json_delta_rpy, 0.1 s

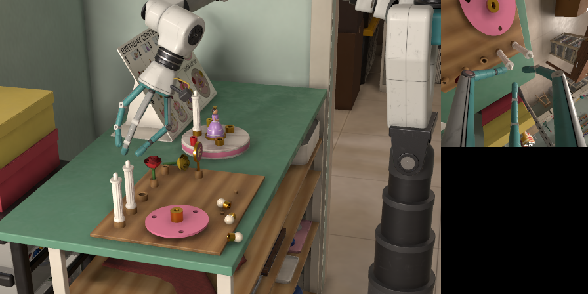R 583 301 167, 35 32 -88, 65 59 48, 39, tips 0 -26 199, 23 13 200, -22 13 199. Camera -169 1614 813, 34 -85 -40, -93 -37 -2

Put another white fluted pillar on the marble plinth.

{}
